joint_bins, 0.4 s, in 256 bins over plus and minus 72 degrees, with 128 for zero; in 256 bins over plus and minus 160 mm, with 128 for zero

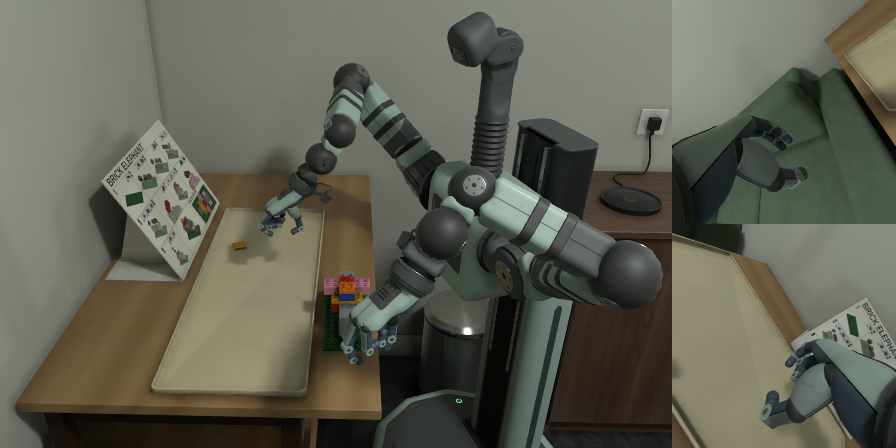R joints 148 41 55 132 68 1 1, 442 -193 911, -1 1 -100, 99 -11 -1, 25, tips 13 13 91, 13 66 92, 5 37 62, -8 34 55. L joints 170 62 49 114 84 -12 -38, 428 353 1014, 0 0 -100, -99 -15 0, 35, tips 13 -15 104, 20 -63 105, 5 -63 105, -8 -34 55. Torso joints 572. Base. Camera 674 980 1586, -26 -84 -48, -96 29 0

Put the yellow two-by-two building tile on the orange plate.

125 160 110 105 116 133 66 85 128 128 128 128 128 128 128 128 128 128 128 128 128 128 128 128 128 128 128 111 128 128 128 128 128 128 128 128 128 128 128 128 128 128 128 128
